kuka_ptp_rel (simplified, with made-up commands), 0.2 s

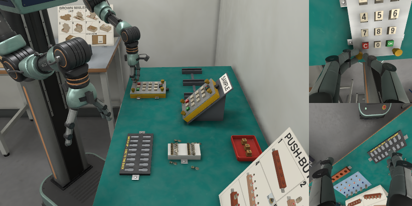R joints 14 -7 100 -7 -114 -91, 476 -203 202, 0 0 -100, 0 100 0, 126, tips 0 -75 146, 12 74 147, -12 74 147. L joints -43 26 118 19 -73 129, 186 327 54, 0 0 -100, 44 -90 0, 8, tips 0 13 145, 12 -12 146, -12 -13 146. Torso joints 889. Base. Camera 1031 -570 679, -53 66 -54, 79 61 -4

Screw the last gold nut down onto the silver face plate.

L: PTP_REL {A1 -0.09, A2 -0.02, A3 0.01, A4 0.03, A5 0.06, A6 -25.07}
L: GRIP(0.0)
